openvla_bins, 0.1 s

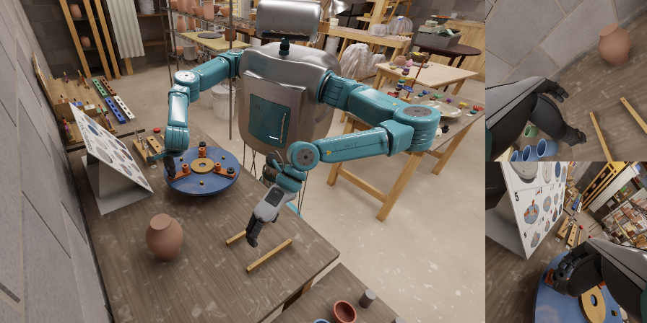R -260 33 897, -4 79 61, -46 -55 69, 27, tips 16 23 125, 25 64 127, 6 65 126. L 55 179 647, -4 79 62, 65 -45 61, 78, tips 15 0 124, 24 -93 125, 6 -93 125. Base. Camera 706, 3 -79 -61

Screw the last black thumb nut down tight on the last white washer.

128 128 128 129 98 105 87 128 127 128 128 132 128 128 131 128 128 128 128 128 128 128 208 128 128 128 128 128 128 128 128 128 128 128 128
